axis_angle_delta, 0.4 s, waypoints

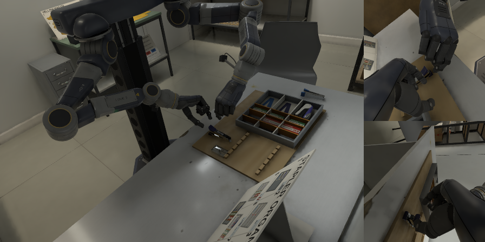R 395 -47 811, 71 5 -70, -2 100 5, 21, tips 15 22 124, 15 72 125, 6 44 74, -10 40 66, -22 39 59. L 439 17 821, -13 1 -99, 6 100 0, 21, tips 15 -22 124, 15 -72 126, 6 -44 74, -10 -41 66, -22 -40 59. Base. Camera 908 -581 1397, -61 50 -61, 72 68 -16

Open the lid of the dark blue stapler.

right position: 0.0 -0.1 0.1; rotation: -0.63 0.54 0.56 0.1; gripper: 2.1; thumb: 0.0 0.0 0.0; index: 0.0 0.0 0.0; middle: 0.0 0.0 0.0; ring: 0.1 0.0 0.0; little: 0.1 0.0 0.0
left position: 0.3 -6.2 -0.5; rotation: 0.03 0.93 0.35 5.0; gripper: 2.1; thumb: 0.0 0.0 0.0; index: 0.0 0.0 0.0; middle: 0.0 0.0 -0.1; ring: 0.0 0.0 0.0; little: 0.0 0.0 -0.1
